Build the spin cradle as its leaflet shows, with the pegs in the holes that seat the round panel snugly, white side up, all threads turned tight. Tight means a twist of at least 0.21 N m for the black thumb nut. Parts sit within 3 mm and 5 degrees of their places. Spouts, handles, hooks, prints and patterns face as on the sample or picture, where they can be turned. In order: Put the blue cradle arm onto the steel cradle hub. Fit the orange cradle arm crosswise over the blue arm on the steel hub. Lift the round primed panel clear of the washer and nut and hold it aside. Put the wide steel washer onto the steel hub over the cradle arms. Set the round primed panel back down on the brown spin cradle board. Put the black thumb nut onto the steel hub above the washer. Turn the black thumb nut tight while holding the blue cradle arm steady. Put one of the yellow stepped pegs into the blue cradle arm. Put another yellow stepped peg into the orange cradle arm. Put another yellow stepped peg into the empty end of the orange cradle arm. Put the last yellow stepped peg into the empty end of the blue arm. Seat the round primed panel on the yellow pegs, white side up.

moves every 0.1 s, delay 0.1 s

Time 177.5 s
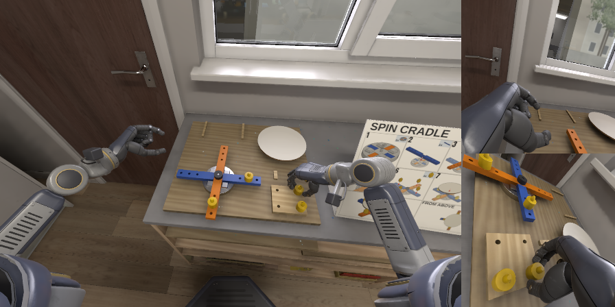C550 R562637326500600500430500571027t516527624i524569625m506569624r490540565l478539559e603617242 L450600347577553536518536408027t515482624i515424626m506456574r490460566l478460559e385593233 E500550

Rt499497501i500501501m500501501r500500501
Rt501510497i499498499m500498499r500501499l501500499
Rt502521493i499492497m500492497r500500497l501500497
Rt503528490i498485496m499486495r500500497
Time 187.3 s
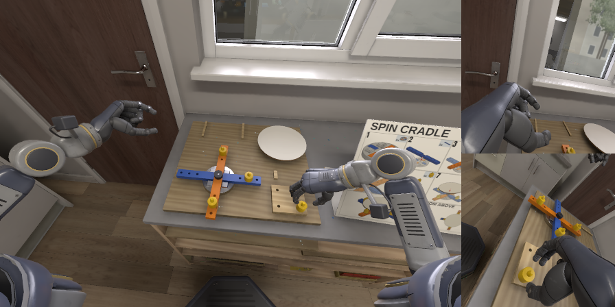C550 R561628311500600500404500526039t515520624i524574625m506574625r490540566l478539560e606614243 L450580347577553536518536408027t515482624i515424626m506456574r490460566l478460559e379577237 E500550

R500518500
R500515499
R500510499
hold
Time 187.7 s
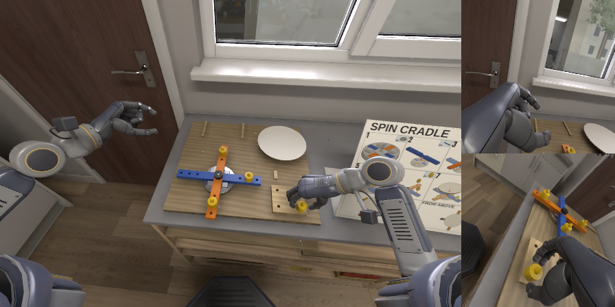C550 R561636311500600500404500527039t515520624i524574625m506574625r490540566l478539560e602617240 L449580347577553536518536408027t515482624i515424626m506456574r490460566l478460559e379577236 E500550

R501501499
Rt500503500i500496500m500497500
Rt500511500i500489500m500489500
Rt501506500i500498500m500498500
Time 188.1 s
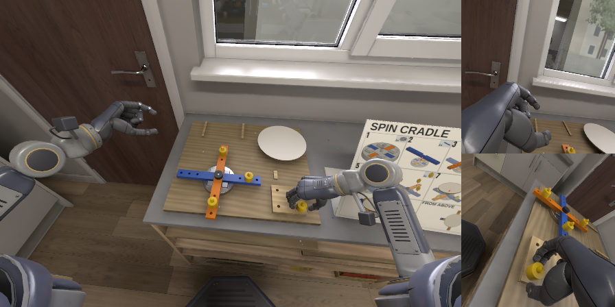C550 R561637311500600500404500527038t515520624i524573625m506574625r490540566l478539560e602617240 L449580347577553536518536408027t515482624i515424626m506456574r490460566l478460559e379577236 E500550

Rt500500501i500498500m500499500
Rt501500500i500498500m500499500
Rt501511497i499491498m500492498r500501498l501500498
Rt502523493i498487497m499488496r500500497
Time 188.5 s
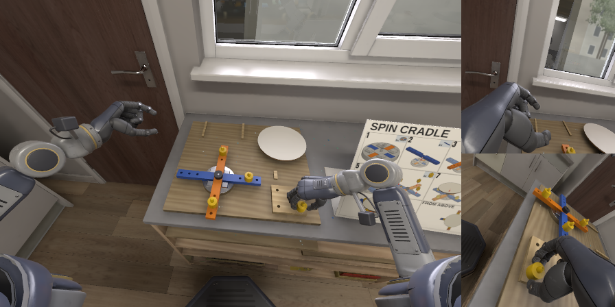C550 R561637311500600500404500527029t515525624i524568625m506569625r490540566l478539560e602617240 L449580347577553536518536408027t515482624i515424626m506456574r490460566l478460559e379577236 E500550

Rt500501500i500499500m500501500r500500501l501500500
Rt501510498i499495499m500496499r499500500l500499500
Rt502520494i499489497m500491497r500501498l500500498
Rt503527491i498486496m499488496r500500497
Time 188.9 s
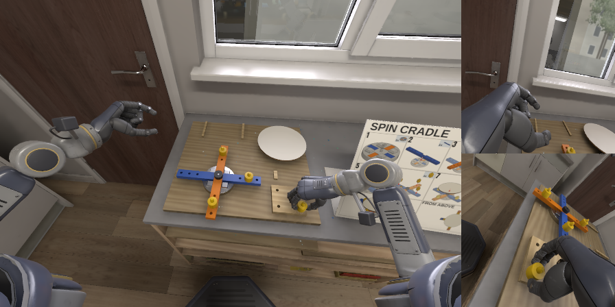C550 R561637311500600500404500527024t515527624i524566625m506567625r490540565l479539559e602617240 L449580347577553536518536408027t515482624i515424626m506456574r490460566l478460559e379577236 E500550

Rr500500497
Ri498485495m500487495r500500497l501501498
Rl501501498
Rr500500497l501501498
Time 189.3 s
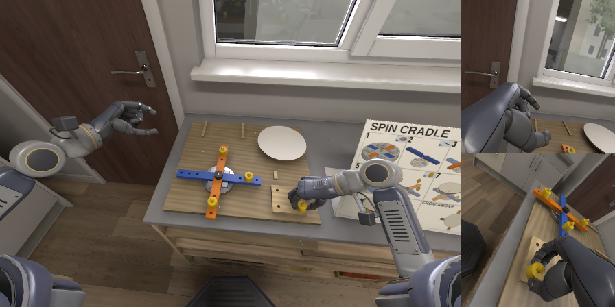C550 R561637311500600500404500527022t515529624i524565625m506565625r490540561l479540555e602617240 L449580347577553536518536408027t515482624i515424626m506456574r490460566l478460559e379577236 E500550

R500499499t503526490r500501497l500500498
R500496499
R500493499r500501498l500500498
R500489499
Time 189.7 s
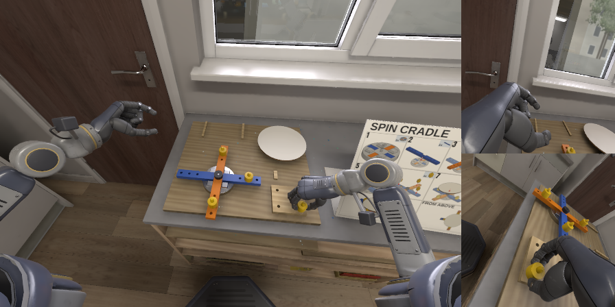C550 R561636311500600500404500527021t515529624i525565625m507565625r490541558l479540553e603617240 L449580347577553536518536408027t515482624i515424626m506456574r490460566l478460559e379577236 E500550

R499484499
R491481502t503526491m499488496r499501499l500501499
R481479506500501500500
R470477509500502500500
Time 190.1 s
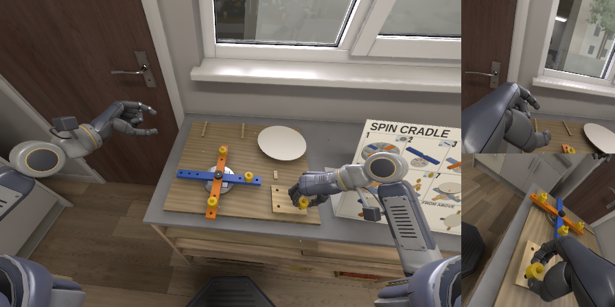C550 R559630311500600500404500527021t515529624i525565625m507565625r490542557l479541552e605615244 L449580347577553536518536408027t515482624i515424626m506456574r490460566l478460559e379577236 E500550

R462477511501503500500t503524492i497486496r500501499e506488537
R456484514501504500500t503523492i497487496m499489496e501489539
R452492515500504500500
R450497515500504500500t503522492m500490496
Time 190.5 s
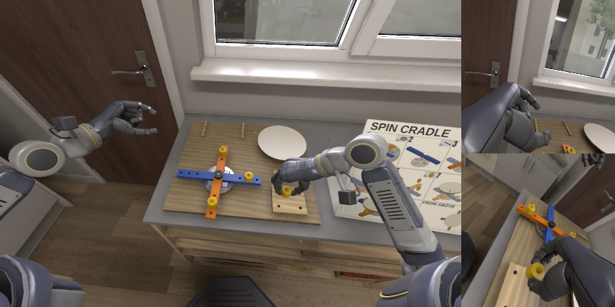C550 R543621317500600500405500531022t515528624i524565625m506565625r490543556l478541551e607610259 L449580347577553536518536408027t515482624i515424626m506456574r490460566l478460559e379577236 E500550

R449499515501505501500t503522493
R449500516501505501500
R450500516501504500500
R450500516501504500500e474488538 L501499499
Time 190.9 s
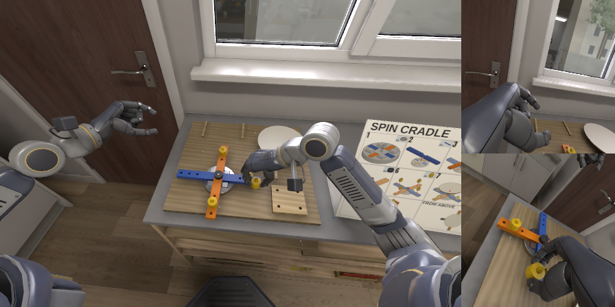C550 R521620324500600500407500537022t516528624i524565625m506565625r490543556l478541551e599607277 L450580347577553536518536408027t515482624i515424626m506456574r490460566l478460559e379577236 E500550

R450500516500505501500e471487536
R450500516500505501500e467488533
R450501516501504501500e464489529
R450502516501504500500t502523492e462488526
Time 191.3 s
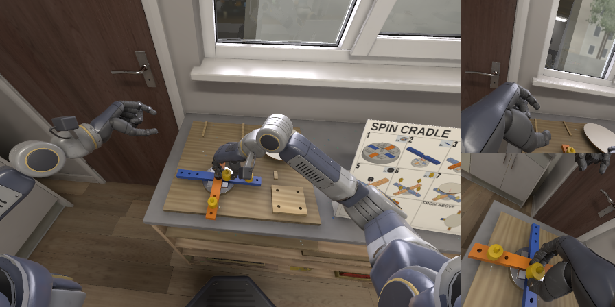C550 R498620331500600499410501543022t516528624i524565625m506565625r490543556l478541551e586602294 L450580347577553536518536408027t515482624i515424626m506456574r490460566l478460559e379577236 E500550

R452504516501504500500e461488522
R455508516501504500500e462491516
R460511514501504501500t502524492e465494511
R471512510501503501500e475497505
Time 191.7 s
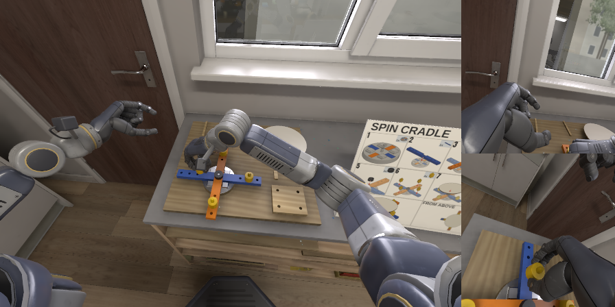C550 R476622338501600500412501547022t515528624i524565625m506565625r490543556l478541551e569596304 L450580347577553536518536408027t515482624i515424626m506456574r490460566l478460559e379577236 E500550

R484512506501502500500
R495508503
hold
hold
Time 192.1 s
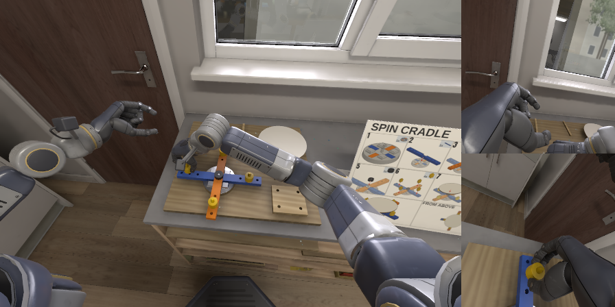C550 R467626341500600500413500550022t515528624i524565625m506565625r490543556l478541551e561596305 L450580346577553536518536408027t515482624i515424626m506456574r490460566l478460559e379577236 E500550

hold
R501500499
hold
R501501499
R501503500
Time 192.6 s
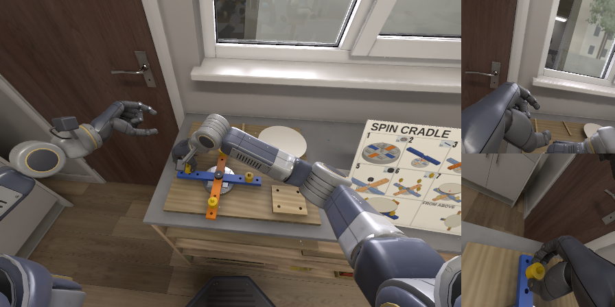C550 R467627341500600500413500550022t515528624i524565625m506565625r490543556l478541551e561596305 L450580346577553536518536408027t515482624i515424626m506456574r490460566l478460559e379577236 E500550

R501506500
R501508499
R501508499
R501508500
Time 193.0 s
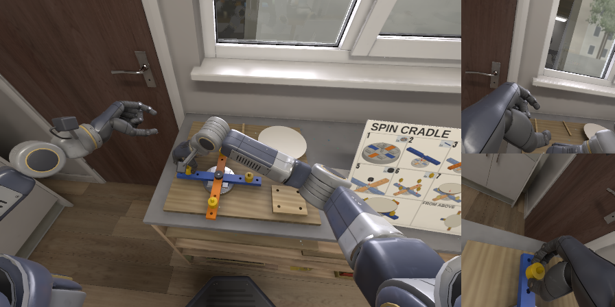C550 R467629342500600500413500550022t515528624i524565625m506565625r490543556l478541551e561597304 L450580346577553536518536408027t515482624i515424626m506456574r490460566l478460559e379577236 E500550

R501511499
R501513499
R502514499t503525491i498486496m499489496
R502513499
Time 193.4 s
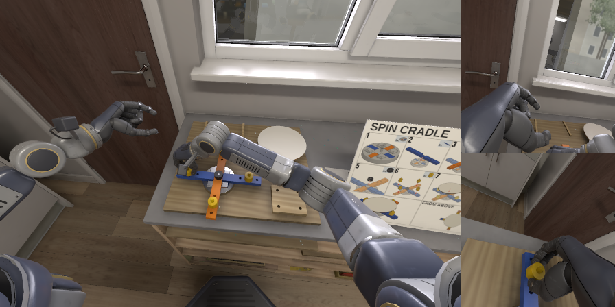C550 R466633342500600501414499550022t515528624i524565625m506565625r490543556l478541551e561599304 L450580347577553536518536408027t515482624i515424626m506456574r490460566l478460559e379577237 E500550

R502512499
R502512499499500499500t503527490m500489495
R502508499
R502503499
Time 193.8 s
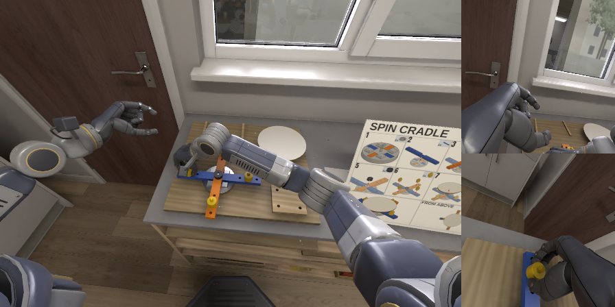C550 R466633343499600501414499550021t515529624i524565625m506565624r490543556l478541551e561599304 L450580347577553536518536408027t515482624i515424626m506456574r490460566l478460559e379577237 E500550

R502501498
R502501498
hold
hold
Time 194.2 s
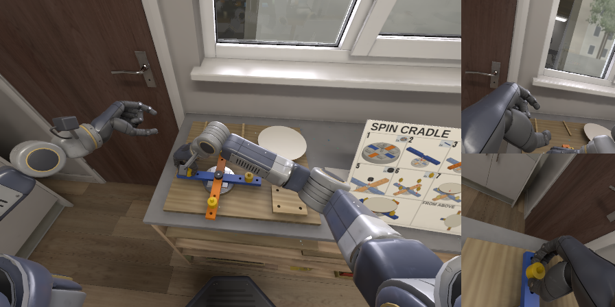C550 R466633342500600500414500550021t515529624i525565625m506565624r490543556l478541551e561599303 L450580347577553536518536408027t515482624i515424626m506456574r490460566l478460559e379577236 E500550

Rt501514496i499493498m500494498
R501501499t500499500i500499500m500499500
R501500499t500498500i500501500m500501500
Rt500498500i500503500m500503500
Rt500497500i500504500m500504500
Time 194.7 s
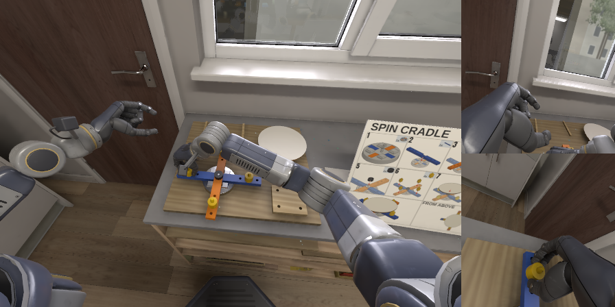C550 R466633342500600500414500550025t515526624i525566626m506566625r490543556l478541551e561599303 L450580347577553536518536408027t515482624i515424626m506456574r490460566l478460559e379577236 E500550

Rt500493500i500508500m500508500r500499502l500499501
Ri499506500m500506500r500497503l501497503
R501498499r500498506l501498505
R501497499r500499504
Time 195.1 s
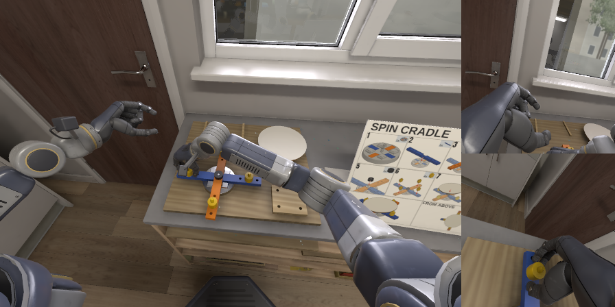C550 R467633342500600500414500550037t515521624i525573626m506573625r490541557l478540552e561599303 L450580346577553536518536408027t515482624i515424626m506456574r490460566l478460559e379577236 E500550

R501491499m500500501l500500502
R501484499r500501504l500501503
R501478499e500488508
R502476499t500504501i500495500m500496500r500500504l500500503
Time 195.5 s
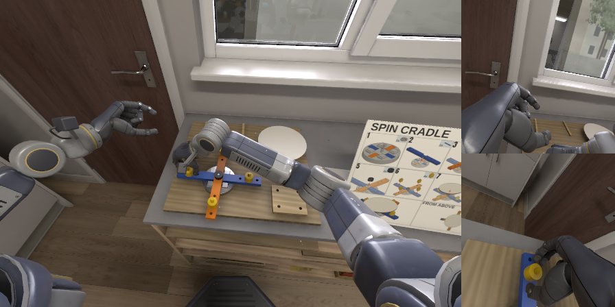C550 R467629342500600500413500550040t515519624i524574626m506574625r490541562l478539556e561598304 L450580346577553536518536408027t515482624i515424626m506456574r490460566l478460559e379577236 E500550

R507481499501496498500t500511501i500489500m500489500r500499502
R513488500502492496500t501507499i500496499m500496499r500499500
R519491501503489494500t500502500i500497500m500497500r500499500
R523491501504486493500t500501500i500498500m500499500
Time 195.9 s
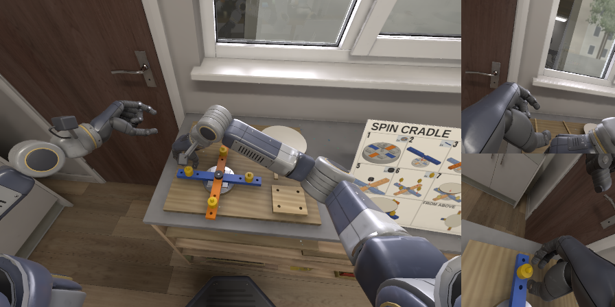C550 R470620342504600503410503543025t515527624i524567625m506567625r490540566l478539559e563592307 L450580346577553536518536408027t515482624i515424626m506456574r490460566l478460559e379577236 E500550

R525492501504485492500t501512497i499492498m500493498r500500499l501500499
R525494501504485491500t500502500i500497500m500497500r500500501l501500500
R525497501504485491500t500504499i500498499m500497499r500501500
R526499501504485492500t501511497i499495499m500495498r500501498l500500499e513492501
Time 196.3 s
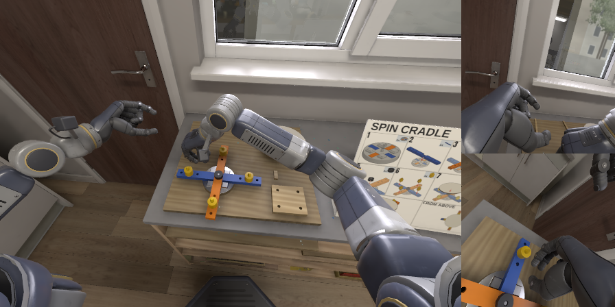C550 R481618343515598511403513522016t516532623i524563625m506563625r490540566l479539559e568588308 L450580346577553536518536408027t515482624i515424626m506456574r490460566l478460559e379577236 E500550

R526500501504485492500t500501500i500499500m500499500r500501500l500500501e514491501
R526500501504485492500t500507498i499496499m500496499r500500499l500500499
R525500500504485492500t499492503i501504502m500503502r500500502l500500501
R525499500504485491500r500499501
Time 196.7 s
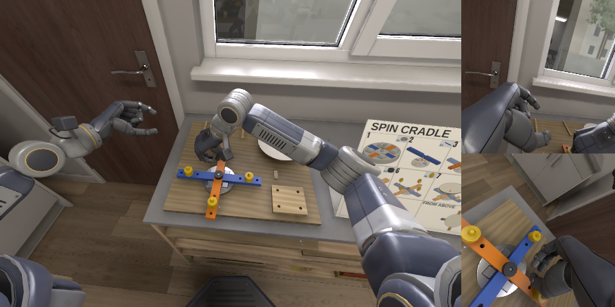C550 R493618345523595522403524500007t516538622i523559624m506560624r490541565l479539559e574585308 L450580346577553536518536408027t515482624i515424626m506456574r490460566l478460559e379577236 E500550

R525500501505485491500
R525500501505485492500i500501500
R526500500504485492500t500499500
R527500501504485492500
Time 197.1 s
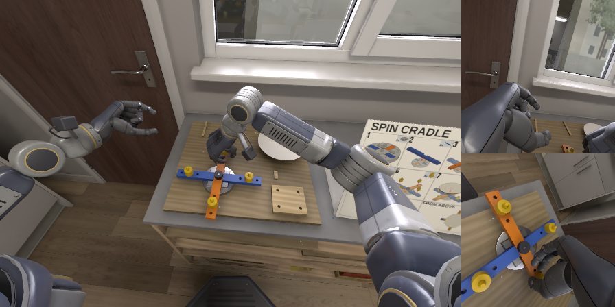C550 R502618346528590533408535483017t515531625i524563626m506563625r490540566l479539559e579583308 L450580346577553536518536408027t515482624i515424626m506456574r490460566l478460559e379577236 E500550

R526500501504485492500e515492497
R526500500504486491500
R526500500504486491500
R526500501504485492500
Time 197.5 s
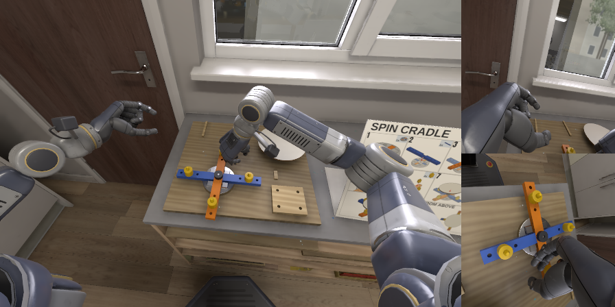C550 R514618347531584546419548466018t515530625i524563625m506563625r490540566l479539559e585581306 L450580346577553536518536408027t515482624i515424626m506456574r490460566l478460559e379577236 E500550

R526501501504485492500
R526501501504485492500
R526500501504485492500
R527500501504485491500e518492492
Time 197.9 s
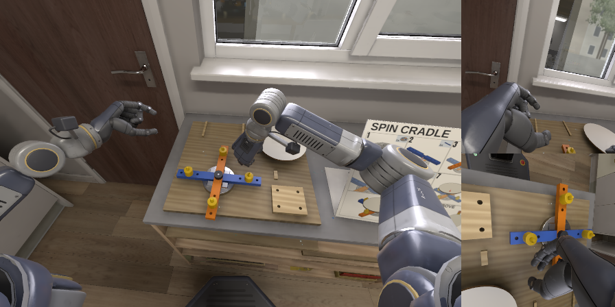C550 R526618348528576559438561451018t515530625i524563625m506563625r490540566l479539559e594579302 L450580346577553536518536408027t515482624i515424626m506456574r490460566l478460559e379577236 E500550

R527500501505485491500e518491491
R527501501504486492500
R527504501504486492500
R527508501504485492500
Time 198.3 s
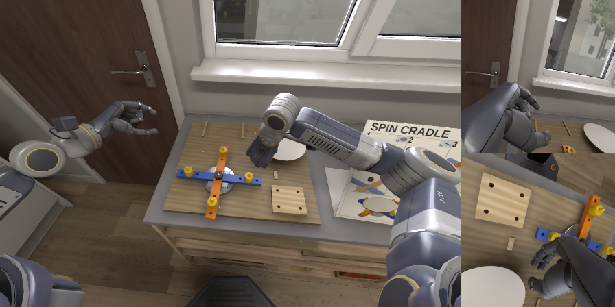C550 R536618349523569569457570444018t515530625i524563625m506563625r490540566l479539559e600576299 L450580346577553536518536408027t515482624i515424626m506456574r490460566l478460559e379577236 E500550

R526514501504485492500
R526519501504485492500
R525522501504486492500
R522523500504488493500
